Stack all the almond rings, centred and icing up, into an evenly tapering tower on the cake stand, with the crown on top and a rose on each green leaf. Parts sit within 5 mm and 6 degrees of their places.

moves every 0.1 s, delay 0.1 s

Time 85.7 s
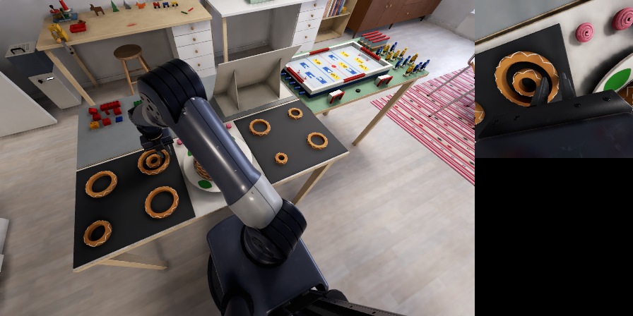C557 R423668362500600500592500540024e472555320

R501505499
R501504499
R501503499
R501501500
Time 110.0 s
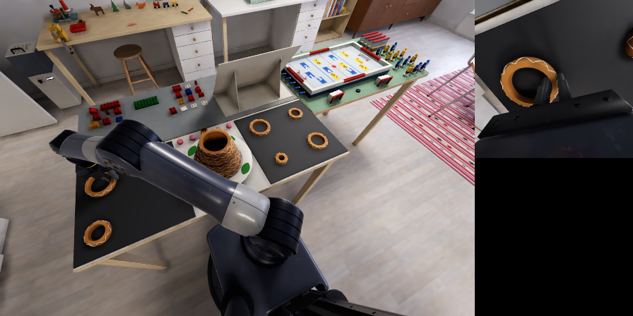C557 R374669334500600500592500540017e447578305

R501477499
R501479500
R501482500
R501489500
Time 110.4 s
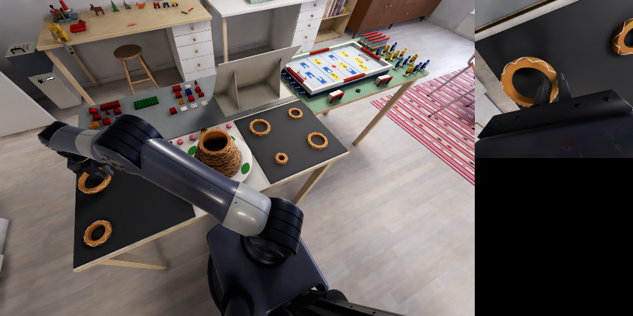C557 R374660334500600500592500540017e449574304

R501496499
hold
hold
R511495502
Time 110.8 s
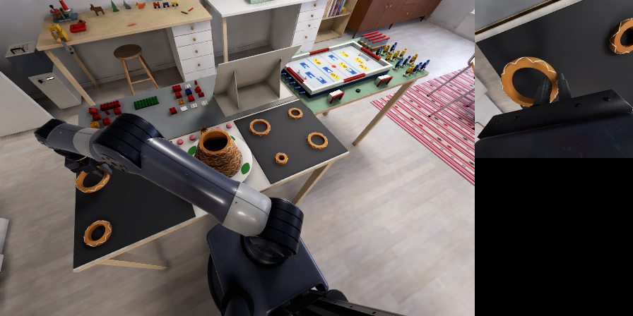C557 R374659334500600500592500540017e449573304

R522491504
R534485507500500500500
R543482509
R548480511
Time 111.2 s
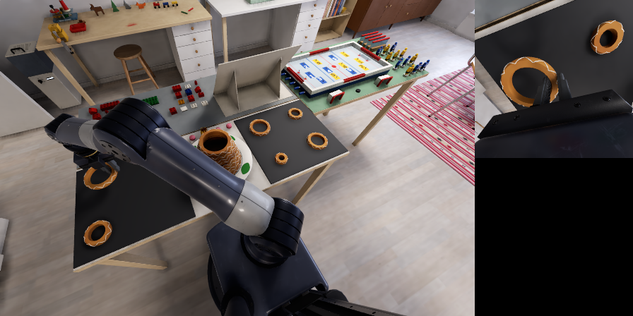C557 R385655336500600500592500540017e455564305

R551480510
R551480510
R551479511
R551479511
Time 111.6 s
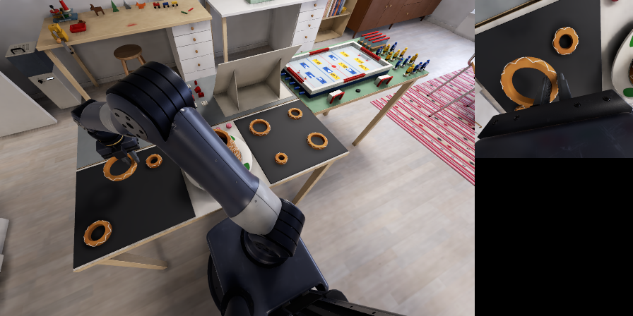C557 R406647341500600500592500540017e469549305

R551479510
R550480511
R550480511
R551480511
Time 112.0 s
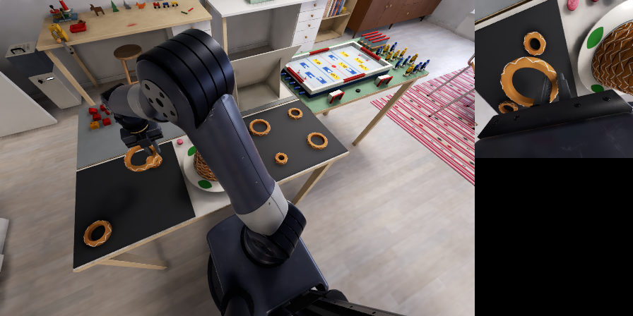C557 R428639346500600500592500540017e485538303

R551480511
R551483511
R552487511
R552492511
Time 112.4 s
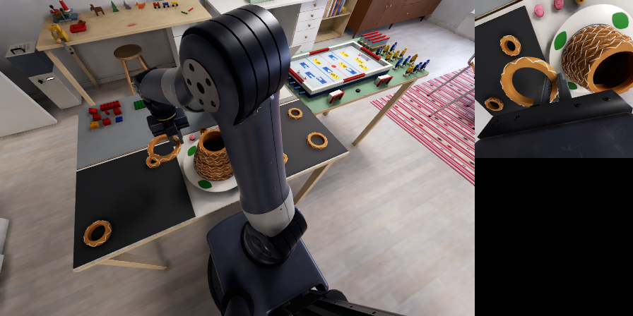C557 R450631351500600500592500540017e500531298

R553496512
R553498512
R552498512
R548498511
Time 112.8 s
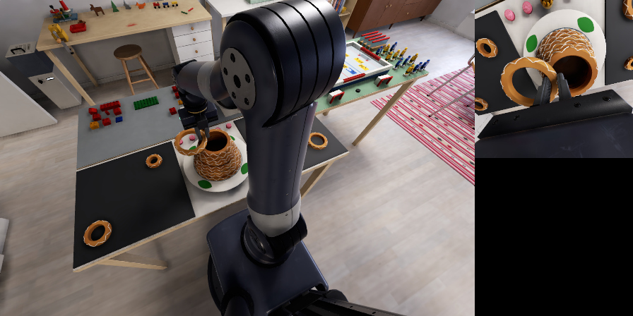C557 R473630356500600500592500540017e511528294

R541499509
R531499507
R520499505
R510499502
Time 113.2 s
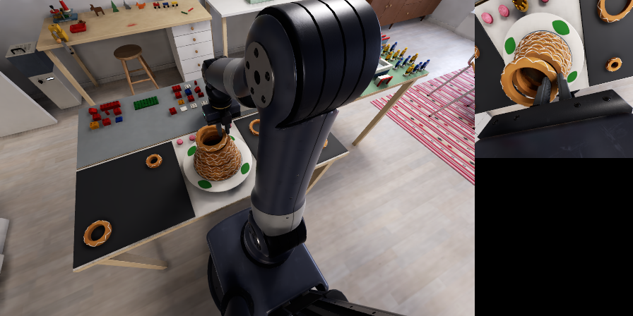C557 R489629360500600500592500540017e516527292

hold
hold
hold
hold
hold
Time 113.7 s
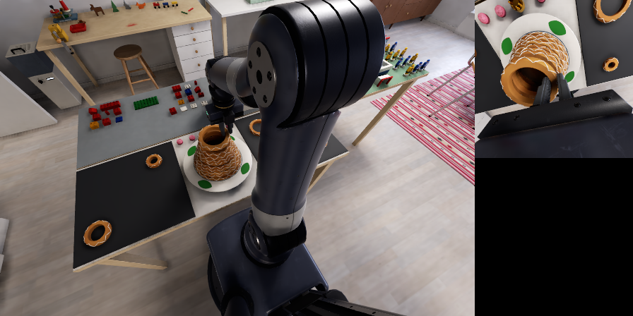C557 R491629360500600500592499540017e517527292

R500500500
hold
R500500500
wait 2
R501506500
R501511500
R501510500500500501500
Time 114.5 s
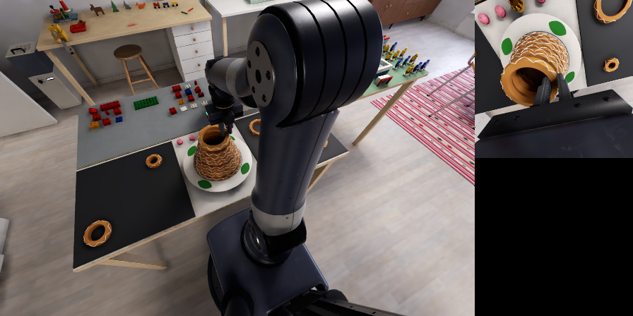C557 R491630360500600500592499540017e517527293

R501505500
R500502500
hold
hold
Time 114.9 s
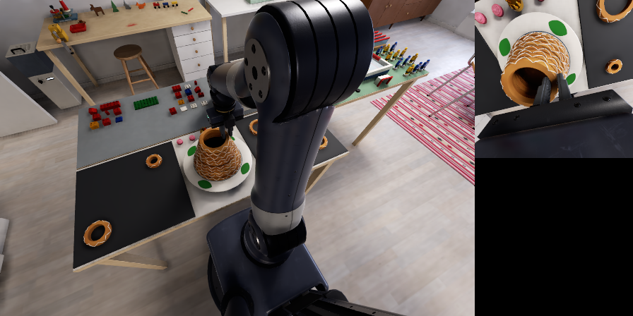C557 R491633361500600500592500540017e516527295

hold
R501500499500500500513
hold
hold
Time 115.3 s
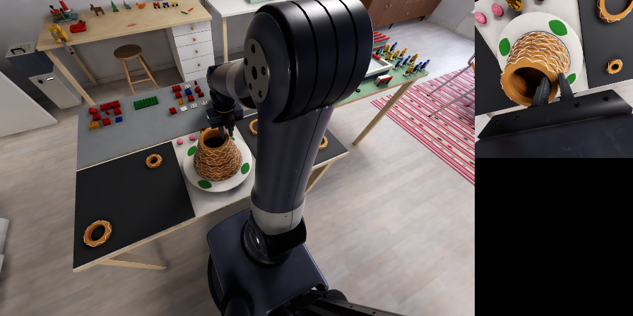C557 R491634360500600500592500540026e516527295

hold
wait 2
R500489500
R502480503
R512484517
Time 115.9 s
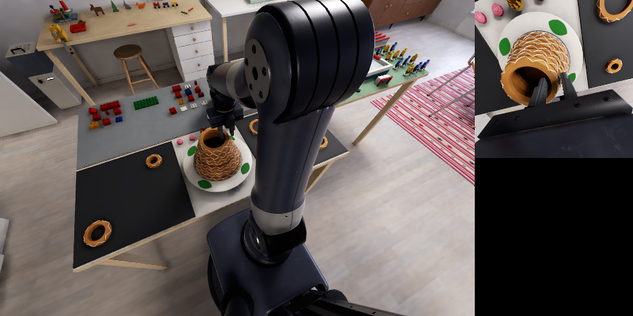C557 R491632360500600500592500540030e517527294

R522494532
R525508538
R524520536
R522530532500500500500
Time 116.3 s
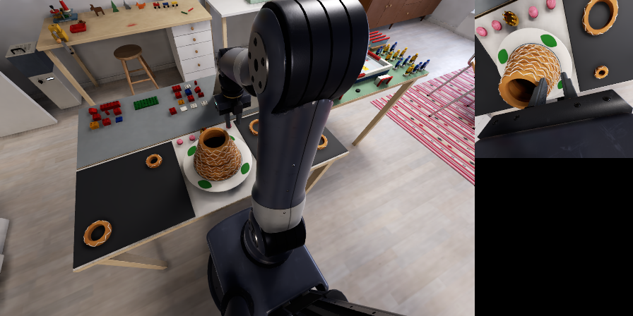C557 R498629372500600500592500540030e517528300

R520535529
R520537528
R519537528
R519537528
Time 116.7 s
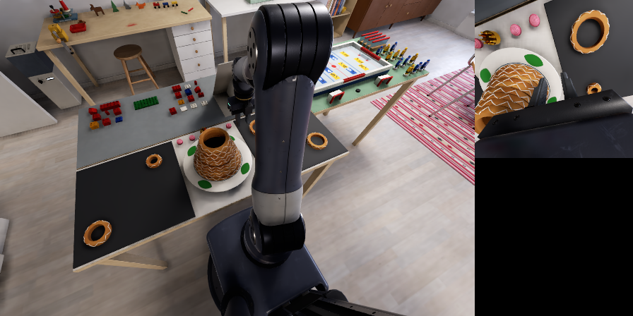C557 R507644385500600500592501540030e518535317

R519537527
R517533524
R514528521
R510520516
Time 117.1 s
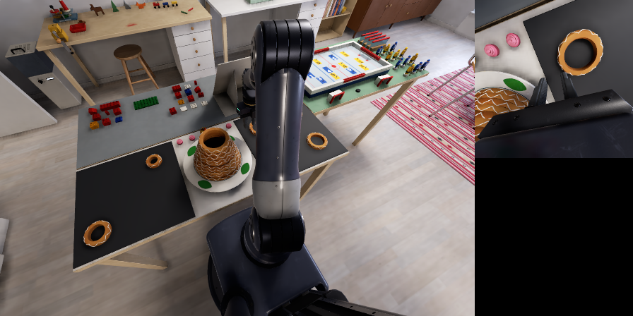C557 R516659397500600499592501540030e520544333

R507514510
R504507504500500500500
hold
hold
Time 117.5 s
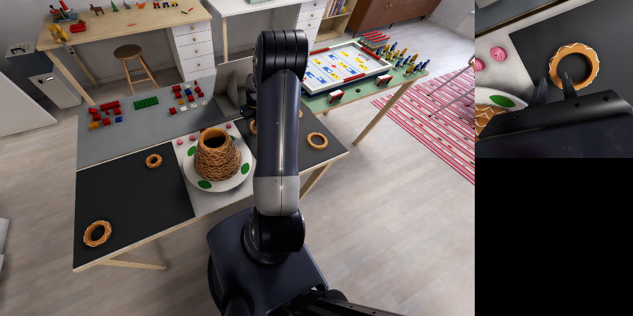C557 R519666402500600500592500540030e522550339

hold
hold
hold
R500499499
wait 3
R500502498
R500504498
